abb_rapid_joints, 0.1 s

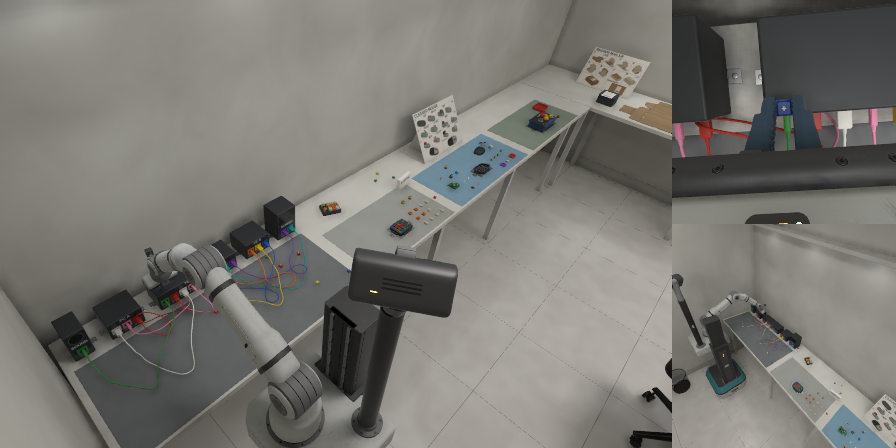R joints 88 56 75 -3 23 4, 77 -752 124, -1 -43 -90, -100 0 1, 15. Torso joints 584. Base. Camera 422 421 1419, -56 -50 -66, -70 71 6
MoveAbsJ [88.4,56.4,74.9,-2.6,23.5,3.6], vmax, fine, tool0;
g_MoveTo 14.7;
Set_torso [583.9];
Set_base [0.0,0.0,0.0];

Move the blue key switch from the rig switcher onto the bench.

MoveAbsJ [87.3,52.0,85.1,-8.9,18.2,13.6], vmax, fine, tool0;
g_MoveTo 8.8;
Set_base [0.2,0.0,0.0];
